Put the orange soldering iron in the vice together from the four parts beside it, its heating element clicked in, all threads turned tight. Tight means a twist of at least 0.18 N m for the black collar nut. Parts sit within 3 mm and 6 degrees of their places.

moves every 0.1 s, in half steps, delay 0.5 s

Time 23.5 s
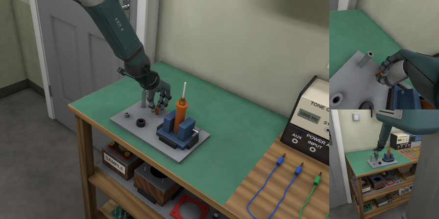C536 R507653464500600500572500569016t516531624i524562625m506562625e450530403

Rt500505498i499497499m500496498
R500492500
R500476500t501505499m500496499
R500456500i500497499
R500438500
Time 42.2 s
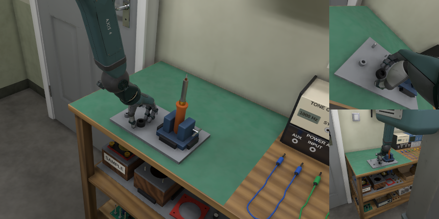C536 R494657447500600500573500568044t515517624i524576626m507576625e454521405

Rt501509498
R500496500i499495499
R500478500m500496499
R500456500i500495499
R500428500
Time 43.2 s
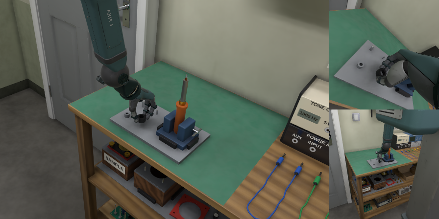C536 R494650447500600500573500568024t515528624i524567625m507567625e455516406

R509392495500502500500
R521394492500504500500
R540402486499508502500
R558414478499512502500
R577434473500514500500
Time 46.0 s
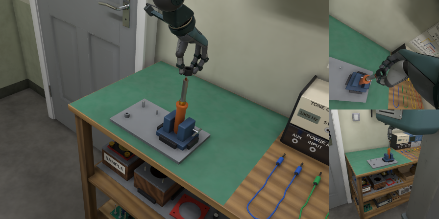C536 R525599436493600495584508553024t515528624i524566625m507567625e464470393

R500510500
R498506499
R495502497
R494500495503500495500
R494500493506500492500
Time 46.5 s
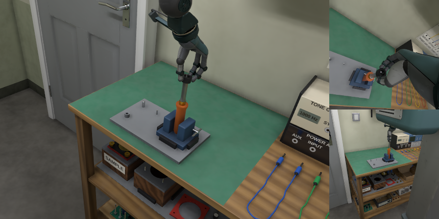C536 R525605436486599491583516553024t515528624i524566625m507567625e466477394

R494504495509500487500
R498506499510500484500
R500510500509500487500t500507499m499496498
R502516501507500489500
R501530502
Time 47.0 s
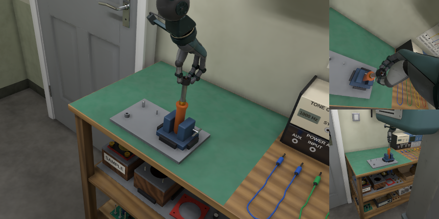C536 R524606435489599492584514553024t515528624i524567625m507567625e466477394

R500544500
R500550500
R500548500
R500540500
R500528500
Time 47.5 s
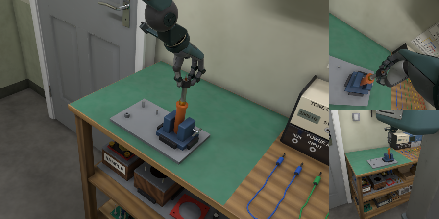C536 R524609435500600499585501553023t515528624i524566625m506566624e466478394

R500514500
Rt500509498i499495499m500496499
hold
hold
Rt500504499i500498500m500498500
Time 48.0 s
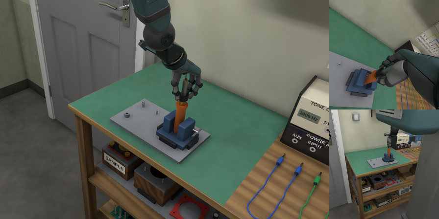C536 R524621435500600499585501553023t515528624i524566625m506566624e467489395

Rt501500500i501500500m500500499
Rt500498500i500502500m500502500
Rt500496500i500504500m500504500
Rt500489500i500510500m500510501
Rt500491500i499508500
Rm500505501
R500500500
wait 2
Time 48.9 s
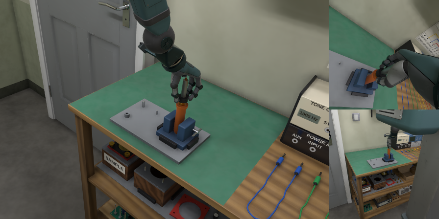C536 R524622435500600499585501553030t515525625i524570626m506570624e467491395

R495498497495498506500
R484492494488496516500
R486490489491504519500
R501494481502520514500
R507500475511530509500m501498499
R504502472512528507500i500496499m501497499
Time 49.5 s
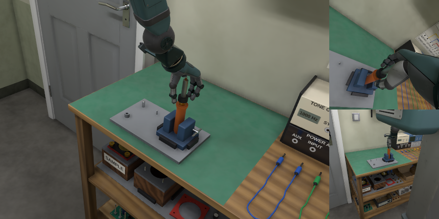C536 R524622435499600499584501553045t515517624i523576626m506577626e467491395

R496502472510522505500m500499500
R487502477507516504500i499493499
R489504478507516504500i499491499
R498506480509520503500i499489500
R510506499502506501500i499489500
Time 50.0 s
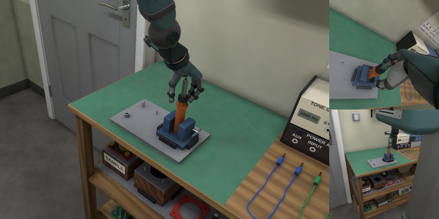C536 R523620432487599501590511542047t515517624i524581626m506577625e468488394

R524500530491480497500i500496500
R516498554478452490500i500502500
R490498564473434485500i501505500
R459500550473432481500i501504500
R440502524478438482500
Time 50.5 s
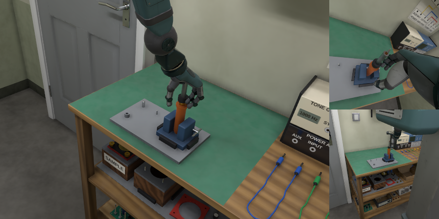C536 R522621427485598511595512528043t515517624i524574625m506576625e469487391

R444502500485458486500
R462500486
R487498485501504502500
R508496491504514507500
R519496501506518507500
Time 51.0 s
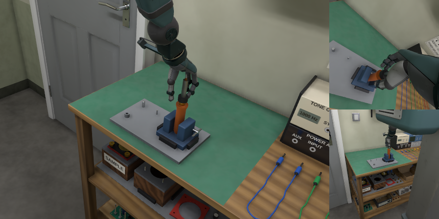C536 R520621438497599486574512567044t515517625i524576625m506576625e466490397

R523498506506516505500
R528498502506514505500m499502500
R530498497507518504500m499503500
R528498488508522506500
R523498480509526508500m498499500
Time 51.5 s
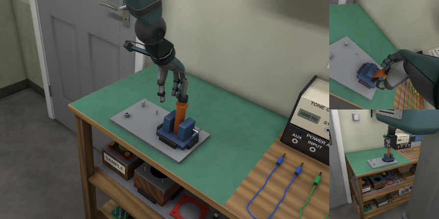C536 R514621436500598483569512571044t515517625i524577625m507575625e464487399

R518498476511530507500
R516500470513534509500m498495499
R514502469512534507500m499494499
R507504469512530507500i499497500m500494499
R497504470510522505500i498495500m501498500
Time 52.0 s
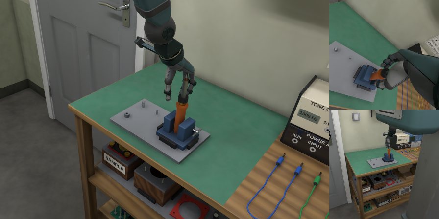C536 R520621436493599489579512560047t515517625i524577625m507580626e465489397

R486502475507516504500i498493500m501501500
R489504476507516504500i499491500
R498508478509520503500i499490499
R510506497502508501500i500490499
R524500530491480497500i500497499
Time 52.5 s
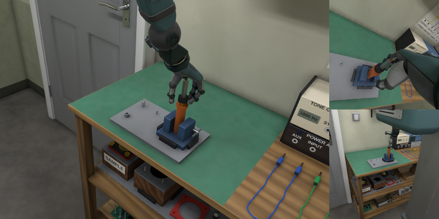C536 R523621431486599503592512539047t515517624i525581626m506575625e468489393

R517498556479452492500i501502500
R490498564473434485500i501504501
R459500550473432481500i501503501
R440502524478438482500
R444502500485458486500
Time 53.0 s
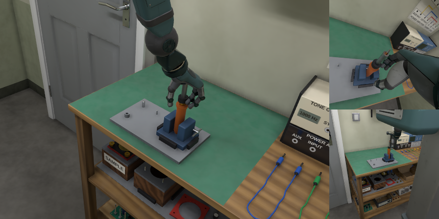C536 R523621428485598509595512530043t515517624i523572625m506576625e469488391

R462500484
R487498483501504502500
R508498491504516507500
R519496501506518507500
R523498506506514505500
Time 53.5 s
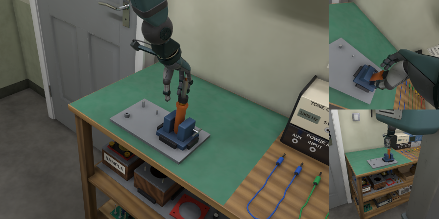C536 R517622438502598482568512573045t515517625i524576626m506576625e465489398

R526498503506514505500
R530498497506518507500
R528498489508522506500m498501501
R521498481510524505500m498499500
R518498476511528507500m498497500
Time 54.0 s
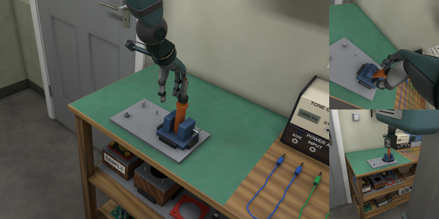C536 R515621436499599484571512569044t515517625i524576626m507575625e464487398

R516500470513534509500m498495499
R514502469513534509500m499493499
R505504469512530507500i499497499
R497502470510524505500i498495499m501498500
R488502474507518504500i498493499m501501500
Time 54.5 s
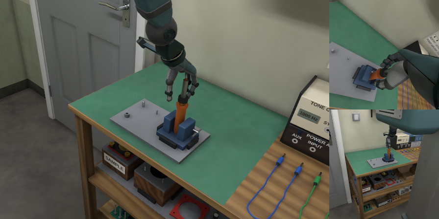C536 R521621435492599492581511557047t515517624i524576626m507581626e466489397

R489504478507516504500i498491499
R498508478507520504500i499490499
R510506497502506501500i499490499
R524500530491480497500i500496500
R525498541486470494500i501502501
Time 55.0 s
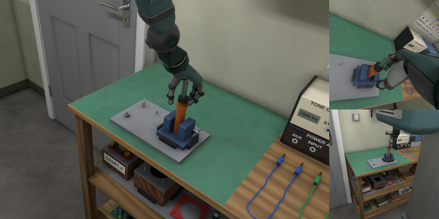C536 R522621429486599505593511536047t515517624i524582626m506575625e468488393

R514498525491480497500i501504501
hold
hold
hold
R485500527489470493500
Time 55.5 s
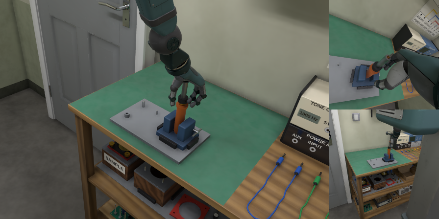C536 R525621430486599505592511536043t515517624i523572625m506576625e469490392

R466502548476440484500
R446504537475434480500
R439504512480446483500
R453500489489472491500
R473496481498494499500
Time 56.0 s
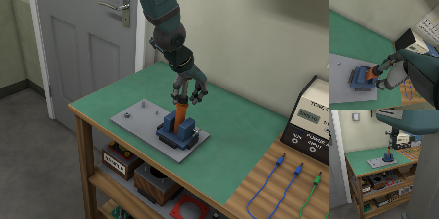C536 R526622432487599500590512543044t515517625i523576626m506576625e468491393

R498496488503510503500
R514498498506516507500
R522498504506516507500
R525498505506514505500
R529498500506516505500m499503501
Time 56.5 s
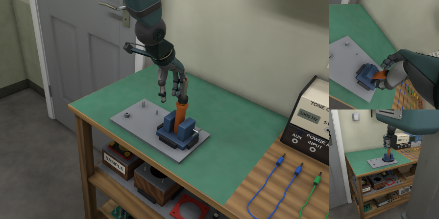C536 R514622436504598481565512575044t515517625i523576626m506576625e464488399

R529498491506520507500m498502500
R525500484509524508500
R519500480511528507500
R517500472513532509500m498496499
R516502468513534509500m499495499
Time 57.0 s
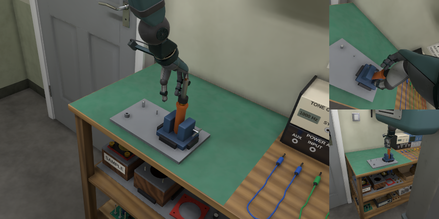C536 R517621437498599485573512567044t515517625i523576626m508576625e465488398

R509502468512532507500m499494499
R502502470510526505500m500497500
R492502473507520504500i499494499m501500500
R487502477507516504500i499492499
R493506477507518504500i499491499
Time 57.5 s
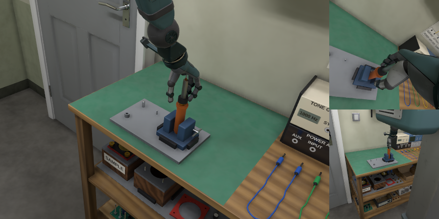C536 R522621434489599496586511549048t515517624i524579626m505579625e467489395

R504508484507518504500i500490499
R517504514498494499500i500493499
R524498545484466494500i500501500
R506496561476442488500i500503501
R474500560472432483500i501504501
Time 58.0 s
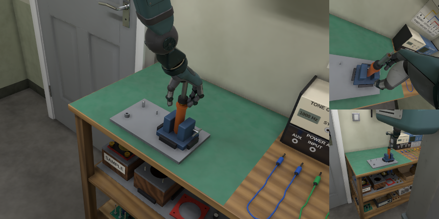C536 R522621428486599507594511532047t515517624i524581625m506576625e469488392

R449502538475434480500
R439502512480446483500i500501500
R451500490491470490500
R474498483498494499500
R498496488503510503500
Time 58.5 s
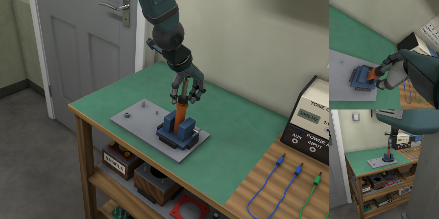C536 R524622435490599494584512553044t515517625i523575625m506576625e468492394

R513498496506518507500
R521498502506516507500
R525498505506514505500m499501501
R529498500506516505500m499502501
R531498493508520506500m498503501
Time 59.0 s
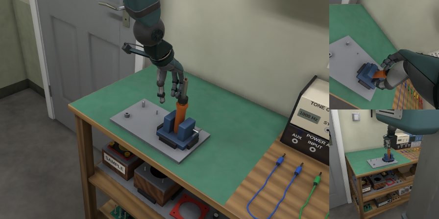C536 R514622435503598481566512574045t515517625i524576625m506576625e464488399

R526500482509524508500
R518500478511526507500m498498500
R517500472513532509500
R516502470513536509500m499494499
R510502470513532509500i500498500m500494499
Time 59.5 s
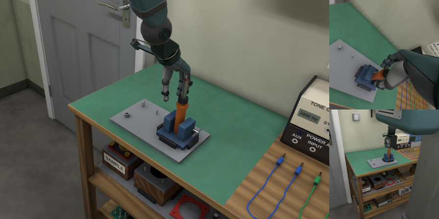C536 R518621437496599487575512565046t515517625i524577625m508578626e465489398

R501502468510526505500i499496500
R492502473507520504500i499494500m501500500
R487502477507516504500i499492499
R493506477507518504500i499490499
R504508484507516504500i499489499
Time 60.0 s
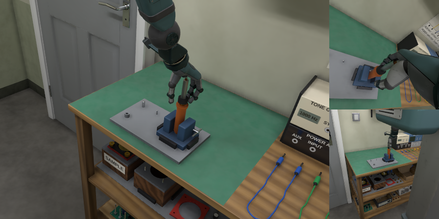C536 R523621432488599499589511544047t515517624i525580626m505577626e467490394

R517504514498494499500i499492499
R524498545484466494500i500501500
R506498561475442487500i501504501
R474500560472430483500i501504501
R448500536475434480500
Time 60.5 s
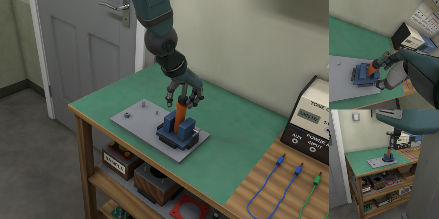C536 R522622427485598510595512529044t515517624i524575625m506576625e469488391

R439502512482448482500
R452502492489472491500
R474498483498494499500
R498494488503510503500
R513496496506516507500
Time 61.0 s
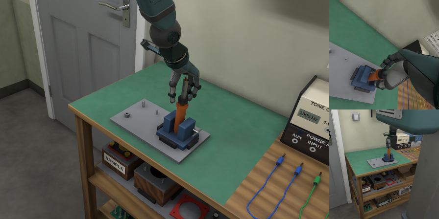C536 R522622437495599488577512563044t515517625i524576626m506576625e466492396

R522498504506516507500
R525500505504514505500
R529498500506516505500m498503501
R529498491508520506500
R524500482509524508500m498501500
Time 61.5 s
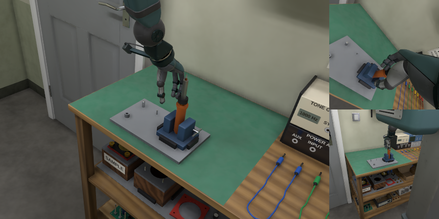C536 R514622435502598483568511572044t515517625i524576626m507576625e464487399

R518500478509526508500m498498499
R517500472513532509500m499496499
R516502470513536509500m499494499
R509504468513532509500
R501504468510526505500i499496499
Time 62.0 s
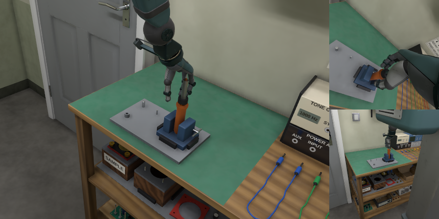C536 R520621437495599488578511562046t515517625i524576626m507580626e465489397

R492502473507520504500i499494499m501500500
R487502477507516504500i499492499
R494504479507518504500i499490499m501501500
R504506484507518504500i499489499
R517504514498494499500i499492499
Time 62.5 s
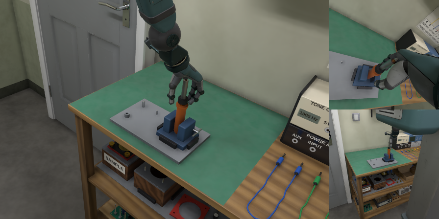C536 R523622431487599502591511540047t515517624i525581626m505576625e468490394

R527498540486470494500i500501500
R521496535488472495500i501504501
Ri501504501
R501498502500498500500
hold
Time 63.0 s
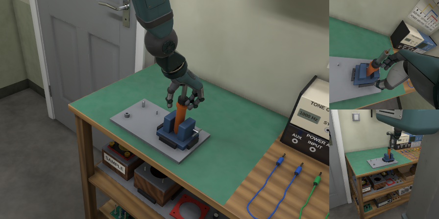C536 R522622427485598510595512528043t515517624i523573625m506576625e469489391

R501500502499498498500
R497500511494482493500
R493500519486464488500
R489500520479446479500
R486502517476438474500
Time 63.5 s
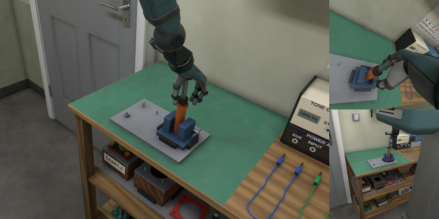C536 R526622432487599501591512541044t515517625i524576625m506576625e468492393

R489504512479442471500
R492504507484454474500
R494502502491474484500
hold
hold
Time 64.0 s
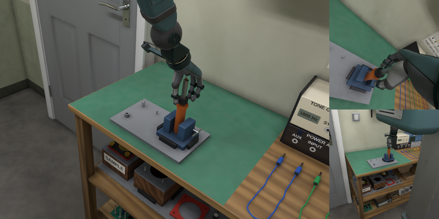C536 R525622435500599487576508565045t515517625i524576625m506576625e467492395

hold
R500502500499500498500t500506500i500495500m500495500
R499502498499498498500
Ri500495500m500495500
Rt500505500i500495500m500495500
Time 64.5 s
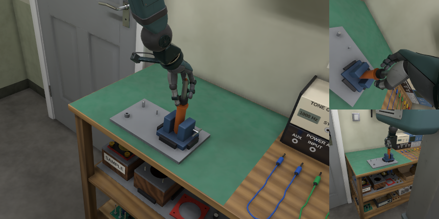C536 R524622436519596480557506582045t515517625i524576625m506576625e466492397

Rt500505500i500495500m500495500
Rt500505500i500494500m500495500
Rt500505500i500497500m500495500
Rt500505500i500500499m499500500
R500500500504510507500t501513497i499493498m500495498
R502500499508520512500t503525491i498486496m499488495
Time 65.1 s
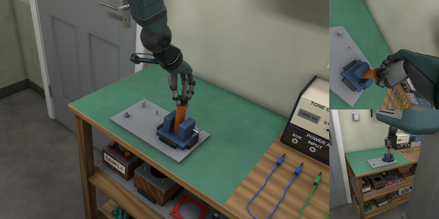C536 R524623436520596480556506583032t515523625i524570626m506570625e466492397

R504500499510526514500t505534485i497480494m499482492
R504500499512528513500i497482494
R504502499514528512500t505534485i497481493m500483493
R503502497514530512500
R503502497514530512500
